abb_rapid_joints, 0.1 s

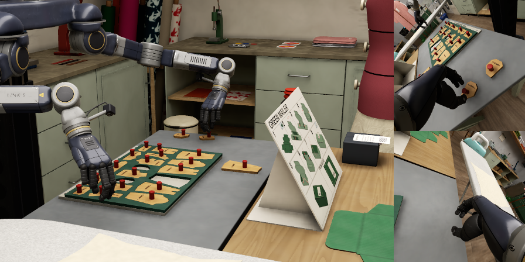R joints 81 78 -97 111 42 -71 67, 462 -378 112, 0 0 -100, 87 -50 0, 30, tips 15 24 124, 24 69 125, 6 69 125, -10 40 66, -22 39 60. L joints 65 73 -88 49 109 -96 -115, 446 428 47, 0 0 -100, 14 99 0, 26, tips 15 -26 124, 24 -66 126, 6 -67 126, -10 -40 66, -22 -39 60. Torso joints 549. Base. Camera 1099 -1389 612, -35 89 -29, 93 36 -1
T_ROB_R: MoveAbsJ [81.2,77.5,-97.3,110.6,42.1,-70.8,66.9], vmax, fine, tool0;
T_ROB_R: g_MoveTo 30.3;
T_ROB_R: Set_thumb [15.2,23.7,124.0];
T_ROB_R: Set_index [23.7,69.1,125.4];
T_ROB_R: Set_middle [6.2,68.8,125.3];
T_ROB_R: Set_ring [-10.0,40.1,65.6];
T_ROB_R: Set_little [-21.6,39.3,59.6];
T_ROB_L: MoveAbsJ [64.9,72.9,-88.0,48.6,109.5,-95.7,-114.5], vmax, fine, tool0;
T_ROB_L: g_MoveTo 25.6;
T_ROB_L: Set_thumb [14.8,-26.1,124.3];
T_ROB_L: Set_index [23.9,-66.4,125.9];
T_ROB_L: Set_middle [6.0,-66.9,125.5];
T_ROB_L: Set_ring [-9.5,-39.9,66.4];
T_ROB_L: Set_little [-21.5,-39.1,59.6];
Set_torso [549.4];
Set_base [0.0,0.0,0.0];

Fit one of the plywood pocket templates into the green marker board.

T_ROB_R: g_MoveTo 30.4;
T_ROB_R: Set_thumb [15.3,23.8,124.1];
T_ROB_R: Set_index [23.7,69.0,125.4];
T_ROB_R: Set_middle [6.1,68.9,125.3];
T_ROB_R: Set_ring [-10.0,40.0,65.3];
T_ROB_R: Set_little [-21.4,39.3,59.7];
T_ROB_L: MoveAbsJ [64.2,71.7,-88.2,47.2,108.6,-94.8,-115.6], vmax, fine, tool0;
T_ROB_L: g_MoveTo 15.6;
T_ROB_L: Set_thumb [14.8,-31.1,124.3];
T_ROB_L: Set_index [23.9,-59.4,125.9];
T_ROB_L: Set_middle [6.0,-60.9,125.5];
T_ROB_L: Set_ring [-9.5,-40.0,66.5];
T_ROB_L: Set_little [-21.3,-39.1,59.2];
